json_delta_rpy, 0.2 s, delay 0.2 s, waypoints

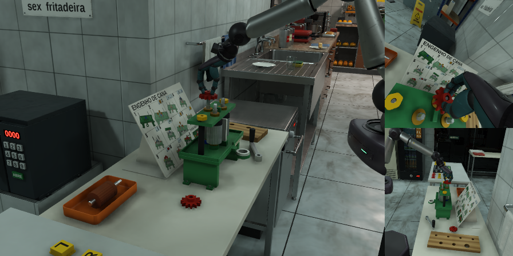R 611 -219 1054, 0 -1 -100, 81 -58 0, 18, tips 15 29 124, 24 61 125, 6 62 125, -10 43 56, -22 42 51. Base. Camera 612 1075 1380, 4 -94 -34, -100 -5 1

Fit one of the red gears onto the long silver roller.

{"arm": {"position": {"x": 0.0, "y": -0.8, "z": -26.3}, "grip": 0.04, "thumb": {"thumb_x": 0.7, "thumb_y": 18.1, "thumb_z": -5.2}, "index": {"index_x": -0.8, "index_y": -6.7, "index_z": -1.6}, "middle": {"middle_x": -0.4, "middle_y": -10.0, "middle_z": -4.8}, "ring": {"ring_x": -0.2, "ring_y": 0.3, "ring_z": -0.2}, "little": {"little_x": 0.8, "little_y": -1.0, "little_z": 0.7}}}
